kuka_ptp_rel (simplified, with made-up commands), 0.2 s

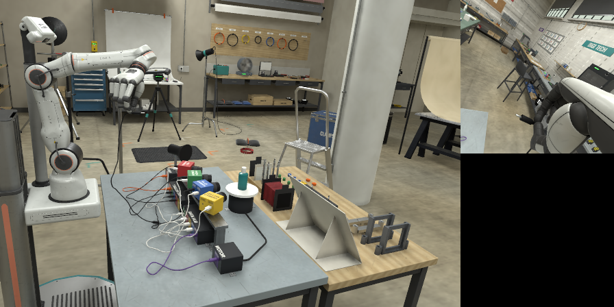R joints 10 -18 100 -115 144 37, 295 -254 544, -17 -29 -94, -47 -81 34, 0, tips 20 57 156, 27 74 157, 9 62 99, -14 58 88, -30 56 80. Torso joints 509. Base. Camera 127 -1577 836, 39 87 -31, 92 -39 8

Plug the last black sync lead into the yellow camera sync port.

PTP_REL {A1 -2.29, A2 -1.66, A3 0.02, A4 -1.10, A5 0.99, A6 -2.50}
